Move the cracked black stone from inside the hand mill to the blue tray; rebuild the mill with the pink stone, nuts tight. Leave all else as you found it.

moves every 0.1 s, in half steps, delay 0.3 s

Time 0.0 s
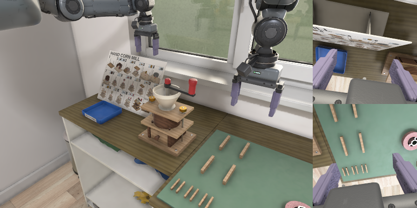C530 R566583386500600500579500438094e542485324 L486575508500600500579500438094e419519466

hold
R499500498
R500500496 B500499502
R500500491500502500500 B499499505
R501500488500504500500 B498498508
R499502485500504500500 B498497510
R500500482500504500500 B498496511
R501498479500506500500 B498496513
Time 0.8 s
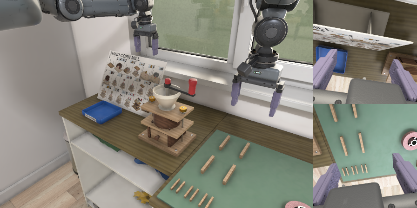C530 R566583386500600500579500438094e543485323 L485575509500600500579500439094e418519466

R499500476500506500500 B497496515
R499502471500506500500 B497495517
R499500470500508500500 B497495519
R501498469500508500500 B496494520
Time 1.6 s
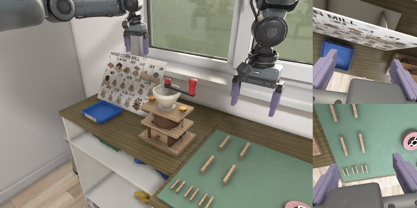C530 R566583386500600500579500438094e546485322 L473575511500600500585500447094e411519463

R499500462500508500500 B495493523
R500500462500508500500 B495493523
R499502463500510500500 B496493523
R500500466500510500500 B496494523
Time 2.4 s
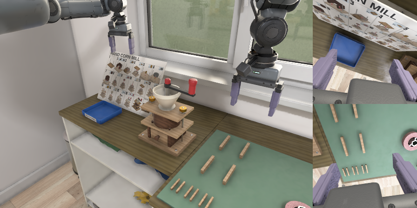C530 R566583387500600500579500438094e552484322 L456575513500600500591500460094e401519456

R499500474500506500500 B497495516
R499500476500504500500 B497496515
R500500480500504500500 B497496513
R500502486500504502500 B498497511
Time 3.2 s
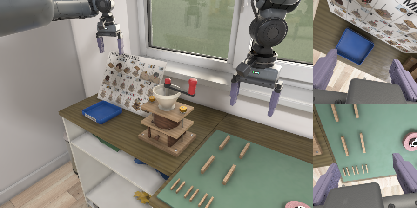C530 R566583387500600500579500439094e555482322 L443575513500600500595500469094e394519451

hold
hold
hold
hold
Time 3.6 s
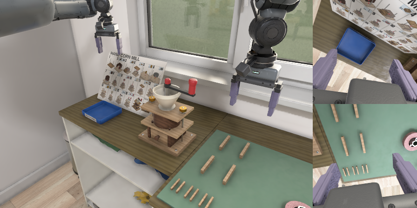C530 R566583387500600500579500439094e556482322 L442575513500600500595500470094e393519450

R494502501502494502500
R484504502506484503500
R472508502511474507500
R462508503517464508500
R454504504521454507500e489486465
R446498506525446507500e487478463 Le498496502
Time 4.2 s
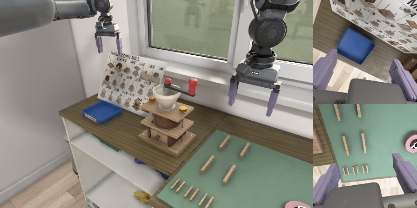C530 R564584387499600502582502443094e555482321 L442575513500600500595500470094e393519450

R441492508531440504500e482472460
R438484507533438502500e482466460
R441476508534440497500e481466466
R443472510534444495500e482466470
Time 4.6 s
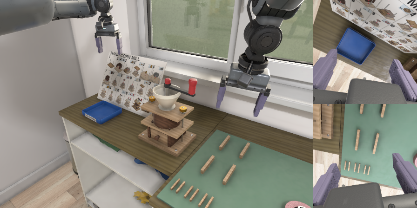C530 R554585389491598516596513475094e553479314 L442575513500600500595500470094e393518450

R447470507531450494500e482464474
R457468508529458492500e483468482
R467474507523466493500e488474488
R477482505516476496500e493484493
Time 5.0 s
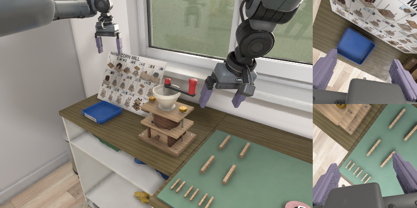C530 R541580390481592533597512523094e549472307 L442575513500600500595500470094e393519450

R488490502508488499500e495492497
Re498498498
R500500500
hold
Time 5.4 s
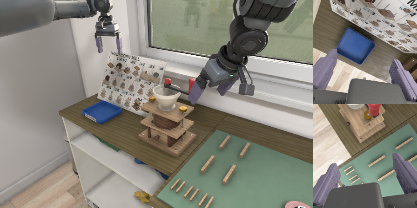C530 R533574392475587543587501549094e546466303 L442575513500600500595500469094e393519450

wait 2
L502500502502500498500
L507498507503498495500
L512494510505498493500
L518490516507498489500e493496505
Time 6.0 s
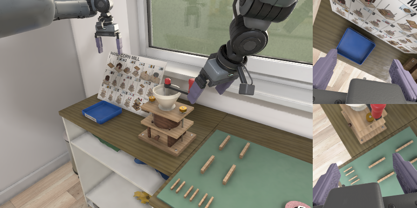C530 R533574392475586543587500550094e546466303 L442575513500600500595500470094e393519450

L523488519510498484500e487494508
L529486522512498482500e485496508
L535484521511498478500e485500508
L541480519511500476500e483500508
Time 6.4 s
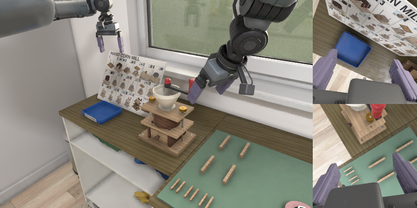C530 R533574392475586543587500550094e546466303 L444574515506600504596496471094e392519451

L542478514511502474500e481500509
L547478507508504471500e477500509
L550478499506506469500e475498512
L551480487504510469500e475500512
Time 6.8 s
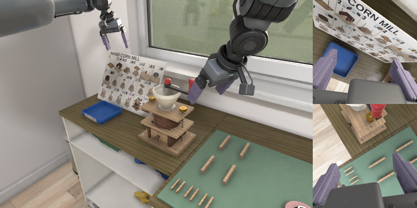C530 R533574392475586543587500550094e546466303 L452571520521597512594484471094e389518453

L549484475500514470500e473502510
L547488461494516473500e473498510
L541492450490518473500e471496512
L534496439484520474500e471498510
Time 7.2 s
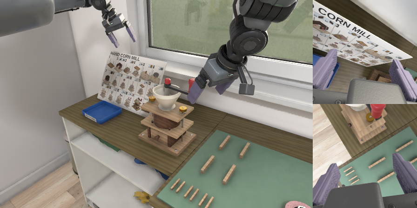C530 R533574392475586543587500550094e546465303 L463566520542589515587465465094e383518455

L524502428481522478500e473498508
L515506421477522481500e473500508
L506510416473522484500e473500506
L496514414472522488500e474500504
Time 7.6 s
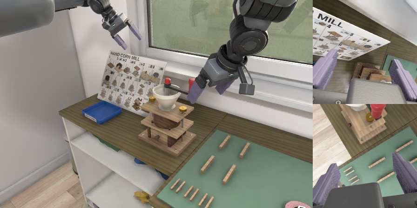C530 R533574392475586543587500550094e546466303 L472564509560580503573446458094e377518457

L488514417470520490500e475498506
L481514422471518494500e474498504
L476512429471516496500e478498505
L475508437473514498500e482498502
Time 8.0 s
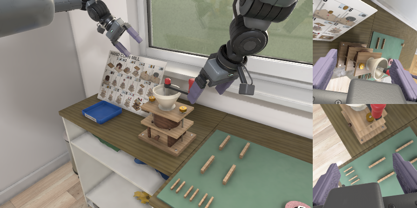C530 R533574392475586543587500550094e546466303 L474566491568570478559430459094e371518458

L476506445476512499500e484498502
L480504456480510499500e488498502
L483504468486508500500e492498501
L487502478490504501500e494498501
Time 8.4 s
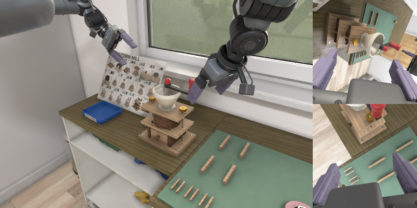C530 R533574392475586543587500550094e546466303 L469569475566561456552421468094e366518459

L494502489494502501500e496498501
L497502496
L500500500
hold
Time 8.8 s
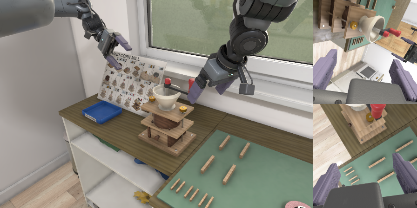C530 R533574392475586543587500550094e546465303 L465569467564555446550417475094e364518459

hold
L502500498
L508500487505504503500
L525500462514512512500
L543500435527522520500
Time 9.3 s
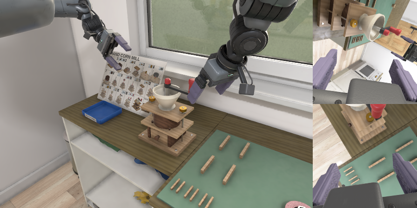C530 R533574392475586543587500550094e546466303 L465570467563554445550417475094e364518460

L553504414540528527500e568458507
L549504402553532531500e579446503
L541504403564532527500e587440498
L530504413572530520500e586438492
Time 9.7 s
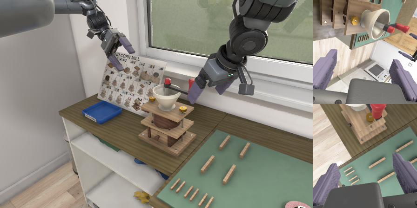C530 R533574392475586543587500550094e546466303 L470570459553565446554425462094e370515460

L520502428570528512500e581442485
L510498444563526505500e570446482
L507494461550522499500e554456482
L503496475534514497500e535468487
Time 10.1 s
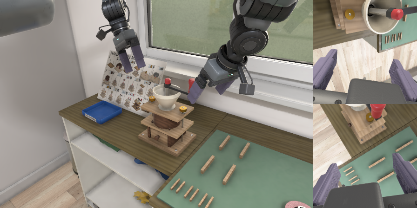C530 R533574392475587543587500550094e546466303 L479571438528593475552463423094e387503460

L502498488518506498500
L501498496506502499500
hold
L500500500
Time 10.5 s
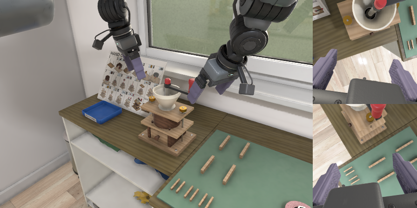C530 R533574392475586543587500550094e546465303 L481570429525596508539498408094e399493456

hold
hold
R500498500e495504495 L500498500e500502500
Re493510491 Le500506502
Re490514487 Le500510502
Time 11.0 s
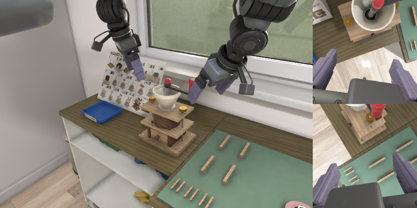C530 R533574392475586543587500550094e546465303 L481570428526596510538500407094e400492456

Re488518486 Le500512502
Re488522484 Le502516502
Re488522486 Le502516502
R500500500e488518490 L500500500e502512502
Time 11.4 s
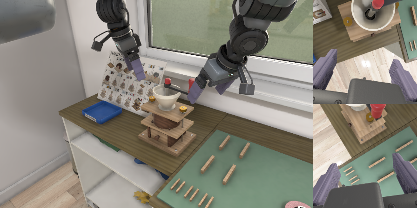C530 R533574392475587543587500550094e545467302 L481570428526596510538500407094e400494456

Re493514491 Le504510501
hold
hold
hold
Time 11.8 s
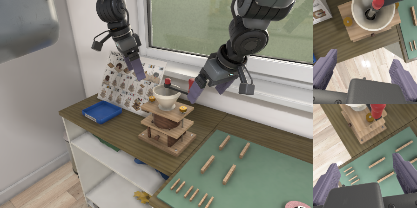C530 R533574392475586543587500550094e542472299 L481570428526596510538500407094e401497456

hold
hold
E494499
E473495
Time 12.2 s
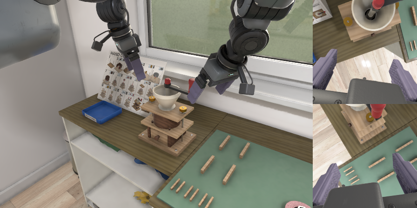C530 R533574392475586543587500550094e542473298 L481570428526596510538500407094e401498456

E441490
E407485
E381480
E368478
E370478
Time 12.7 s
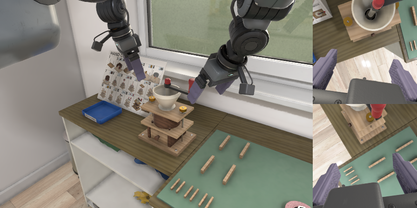C530 R533574392475586543587500550094e542473298 L481570428526596510538500407094e401498456

E388482
E418487
hold
hold
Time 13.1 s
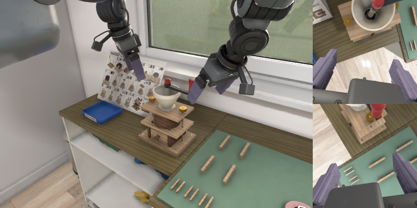C530 R533574392475586543587500550094e542473298 L481570428526596510538500407094e401498456

hold
hold
hold
hold
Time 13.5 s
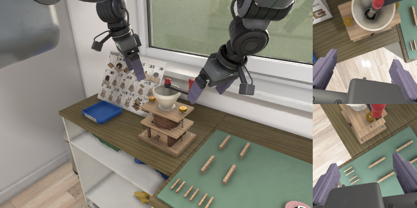C530 R533574392475586543587500550094e542473298 L481570428526596510538500407094e401498456

hold
L511510504503500495460e499492502
L521520507505500491460e503488499
L527524508507502488460e504496497
L532526509508502486500
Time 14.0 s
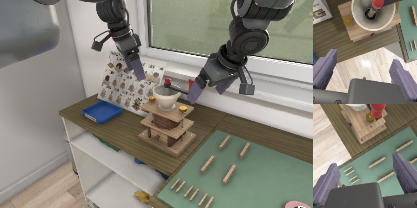C530 R533574392475586543587500550094e542473298 L482570428526596511538500407094e401498456

L532528509506500485500
L533526507506500485460e500534496
L532526509508500486460e497538498
L532526509508500486472e500530496
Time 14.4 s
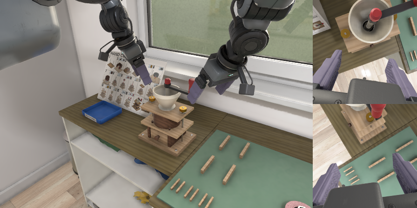C530 R533574392475586543587500550094e542473298 L488576430535592515537501407071e401497456

L532526509506500485500e500522496
L530526508506500485500
L527526508505500487500
L523526508504500493500
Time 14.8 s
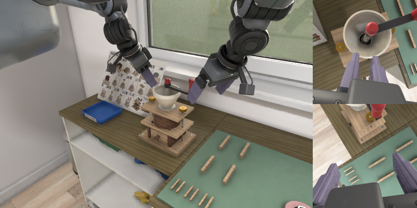C530 R533574392475587543587500550094e542473298 L495582432544587520537502407022e402504455

L519522506502502497500
L518522505
L515524506
L515524506
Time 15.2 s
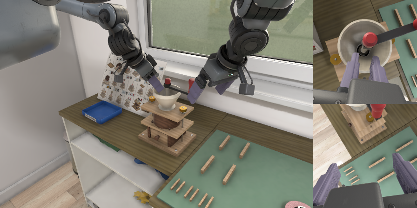C530 R533574392475586543587500550094e542473298 L501587434551583523538503407022e402508454

L515524506
L515524506
L514522508
L512520507e509504491
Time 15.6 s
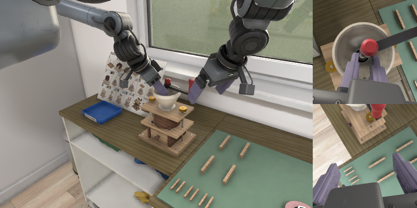C530 R533574392475586543587500550094e542473298 L504593435551583523537503407022e404511452

hold
hold
hold
L500500500500498500478
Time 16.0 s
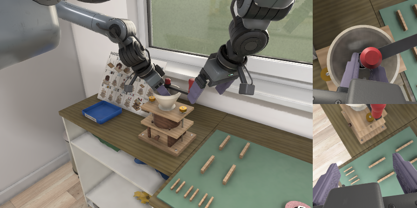C530 R533574392475586543587500550094e542473298 L507597437551583522537503407022e406513450

hold
hold
hold
hold
hold
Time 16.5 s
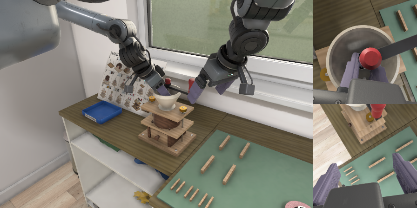C530 R533574392475586543587500550094e542473298 L507597437551583523538502407022e406513449

hold
hold
L497500501499500497500
L495496504496500495500
L496486503
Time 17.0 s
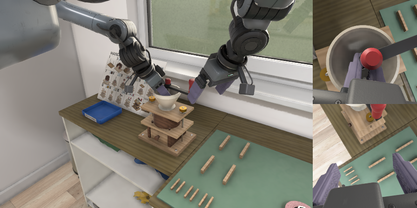C530 R533574392475586543587500550094e542473298 L507597437551583523538503407015e406513449

L499472502
L500466500
L500462500
L500460500e498478508
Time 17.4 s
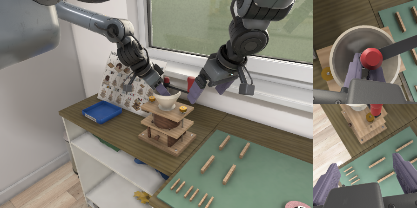C530 R533574392475586543587500550094e542473298 L507595437553582521538500407015e404514451

L500458500e497474510
L502444501501500498500e498472508
L502430501e497464510
L502420501e497460510
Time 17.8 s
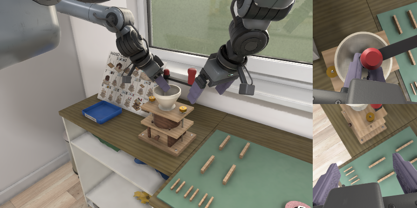C530 R533574392475586543587500550094e542473298 L506588437552582521538500407015e404510452

L500418500e499460506
L500418500e499458506
L502422501e501458503
L502438501e501466503
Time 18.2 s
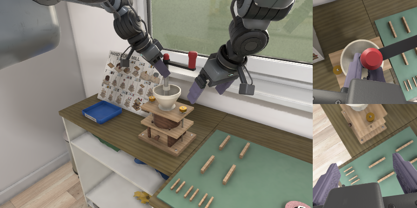C530 R533574392475586543587500550094e542473298 L506572437553582522538500407015e404502454

L503458499e502476501
L500480500e501488503
L500490500
L500498500
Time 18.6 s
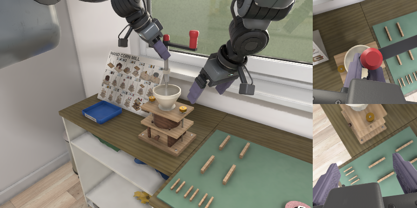C530 R533574392475586543587500550094e542473298 L506558437553582522538500407015e404494455

hold
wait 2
L487496507
L472496514501502498500
L452496524500504500500
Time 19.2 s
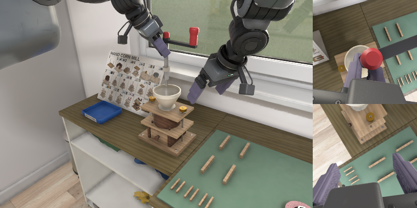C530 R533574392475586543587500550094e542473298 L507556437553582522538500407015e404492455

L437496531498504499500
L423498539498504499500e415500542
L411502544500506500500e402498539
L405504543500506500500e393504532
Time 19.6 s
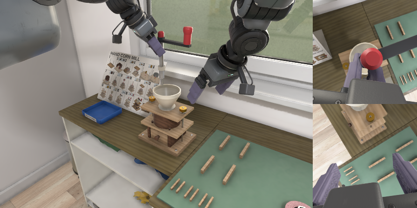C530 R533574392475586543587500550094e542473298 L501556440553582521536501407015e398493458

L403508542500506500500e389508527
L406512541500506500500
R496502503500500500460 L402520539500506500500
R489502512497496496460 L405518539501506498500
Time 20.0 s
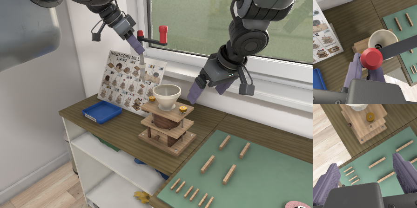C530 R533574392475586543587500550094e542473298 L482556449554582518532500405015e377493466

R477506524491492495460 L404526536500508500500e381516491
R463510537486488492500 L405528534500508500500e387514480
R454512550482486488460 L407530535498506499500e389516472
R447514553480484487464 L405532534498506499500e393512465
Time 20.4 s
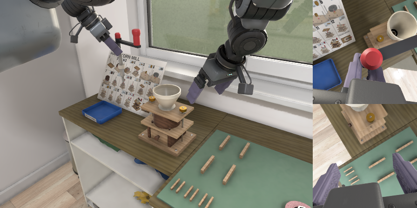C530 R532574393475587542586500551093e543474299 L461560458555582516528500404015e352497468

R446512555481482485500 L404530533500506500500
R448512556482482483500 L405530534500504500500
R449512559482482483500 L406532532500506500500
R447512558482484483500 L405532534500506500500
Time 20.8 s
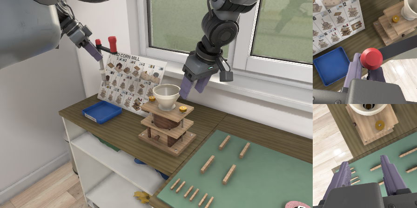C530 R522577402478593529580500560054e553485315 L440567465556582513522500403015e327500463

R448512556484484484500e493546656 L405530534500506500500
R453510552485484485500e485500645 L414528530500506500500
R461508545485486485500e478472634 L423524528501504498500
R468508537489488487500e476464608 L431522525501504498500
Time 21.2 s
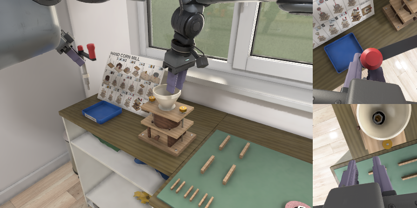C530 R511579415487598514572500570028e559504345 L419574473556582510518500402015e308502452

R475506528492490489500e475474582 L433522522500504500500
R486502517495494493500e480486553 L448516519
R493500508e493490521 L463510513500502500500
Re498500503 L479506509
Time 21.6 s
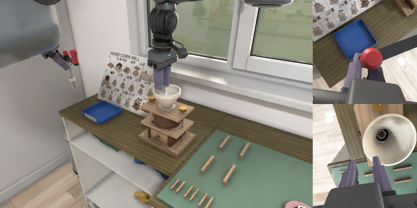C530 R501581425497600503563500577028e554501374 L401580479557582508514501401015e297502442

L492500502
hold
hold
L500498500498500499500
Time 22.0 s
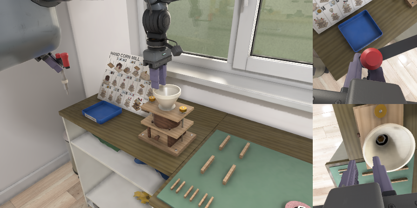C530 R499582427500600500561499579028e552499380 L392584482557582507512501401015e293501439

L500498500
hold
R499510502e497498505
R497526501e499492506
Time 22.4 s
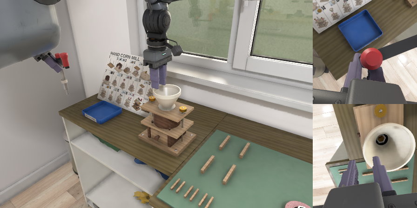C530 R500582427500600501561499579028e552499380 L392583482557582507512500401015e293501439

R496534503e497492510
R499536502e498494508
R499534502e494498510
R500530500e494498510
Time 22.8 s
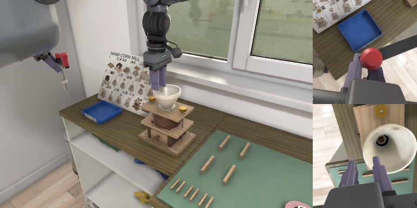C530 R499584427500600501561499579028e552498381 L392584482557582507512500401015e293501439

R500522500e496498507
hold
hold
R500500500
